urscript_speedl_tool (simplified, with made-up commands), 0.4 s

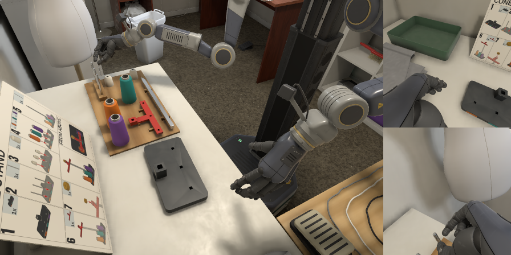R -353 546 880, -54 60 -59, -73 0 68, 5, tips 16 30 123, 17 56 123, 6 43 73, -10 40 65, -21 39 59. L 142 491 349, -46 79 40, 42 -21 89, 96, tips 15 12 123, 21 -106 124, 4 -106 125, -13 -107 122, -28 -104 102. Base. Camera 663, 2 72 69, 100 -3 0

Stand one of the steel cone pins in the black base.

right: speedl(in_tool([0.000, 0.004, 0.004, 0.00, 0.01, 0.01]), a=5)
right: rq_move(227)
right: set_thumb([-0.001, 0.002, -0.001])
right: set_index([-0.002, 0.003, -0.001])
right: set_middle([0.000, 0.002, 0.000])
right: set_ring([0.002, 0.000, 0.000])
right: set_little([-0.001, 0.000, 0.000])
left: speedl(in_tool([-0.006, -0.070, -0.020, -0.26, 0.25, 0.54]), a=5)
left: rq_move(0)
left: set_thumb([0.000, 0.000, 0.000])
left: set_index([0.000, 0.000, 0.000])
left: set_middle([0.000, 0.000, 0.000])
left: set_ring([0.000, 0.000, 0.000])
left: set_little([0.000, 0.000, 0.000])
set_base([0.000, 0.000, 0.000])
